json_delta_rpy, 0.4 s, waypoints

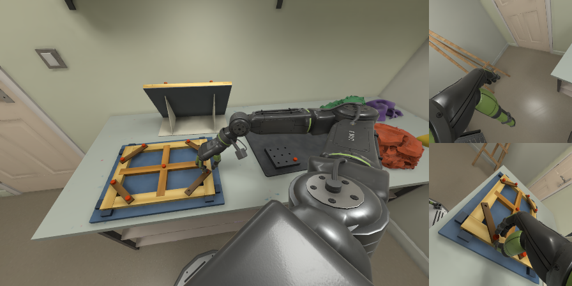R 361 -243 74, 0 0 -100, 50 87 0, 16, tips 15 32 124, 24 62 125, 6 64 125, -10 43 56, -22 41 51. L 298 449 421, 0 0 -100, -82 -57 0, 96, tips 15 12 123, 21 -106 124, 4 -106 125, -13 -107 122, -28 -104 102. Base. Head -38 45. Camera 84 -50 551, 55 -44 -71, -62 -78 0

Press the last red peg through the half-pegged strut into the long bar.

{"right": {"position": {"x": -69.4, "y": -133.4, "z": 17.9}, "grip": 0.20, "thumb": {"thumb_x": 0.0, "thumb_y": -1.7, "thumb_z": 0.0}, "index": {"index_x": 0.0, "index_y": 2.0, "index_z": 0.0}, "middle": {"middle_x": 0.0, "middle_y": -0.4, "middle_z": -0.2}, "ring": {"ring_x": 0.1, "ring_y": -2.2, "ring_z": 7.8}, "little": {"little_x": 0.5, "little_y": -2.1, "little_z": 7.1}}, "left": {"position": {"x": -1.1, "y": -0.3, "z": 0.2}}, "base": {"forward": -0.1, "left": -0.1, "turn_left": 0.0}}
